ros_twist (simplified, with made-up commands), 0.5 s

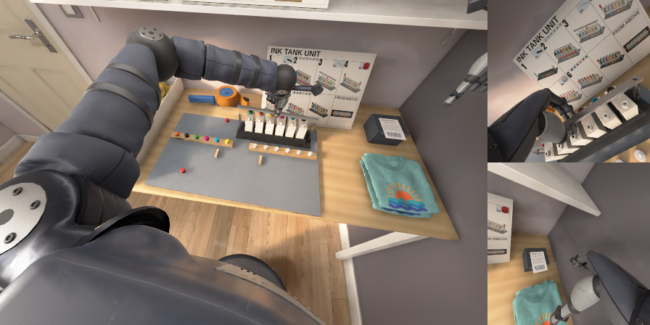R 701 -260 342, 0 0 -100, 89 -46 0, 96, tips 15 -12 123, 21 106 124, 4 106 125, -13 107 122, -28 104 102. L 669 168 140, -1 4 -100, -96 -28 0, 9, tips 15 -34 124, 24 -58 125, 6 -59 125, -10 -43 56, -22 -41 51. Base. Head 27 56. Camera 114 32 616, 50 25 -83, 46 -89 0

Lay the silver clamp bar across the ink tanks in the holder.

right_twist: {linear: {x: 0.000, y: 0.000, z: 0.000}, angular: {x: 0.00, y: 0.00, z: 0.00}}
right_gripper: {position: 0.096}
right_thumb: {thumb_x: 0.000, thumb_y: 0.000, thumb_z: 0.000}
right_index: {index_x: 0.000, index_y: 0.000, index_z: 0.000}
right_middle: {middle_x: 0.000, middle_y: 0.000, middle_z: 0.000}
right_ring: {ring_x: 0.000, ring_y: 0.000, ring_z: 0.000}
right_little: {little_x: 0.000, little_y: 0.000, little_z: 0.000}
left_twist: {linear: {x: -0.002, y: -0.002, z: -0.010}, angular: {x: 0.00, y: 0.00, z: 0.02}}
left_gripper: {position: 0.000}
left_thumb: {thumb_x: 0.000, thumb_y: 0.000, thumb_z: 0.000}
left_index: {index_x: 0.000, index_y: 0.000, index_z: 0.000}
left_middle: {middle_x: 0.000, middle_y: 0.000, middle_z: 0.000}
left_ring: {ring_x: 0.000, ring_y: 0.000, ring_z: 0.000}
left_little: {little_x: 0.000, little_y: 0.000, little_z: 0.000}
cmd_vel: {linear: {x: 0.000, y: 0.000}, angular: {z: 0.000}}
head: {pan: 0.00, tilt: 0.00}
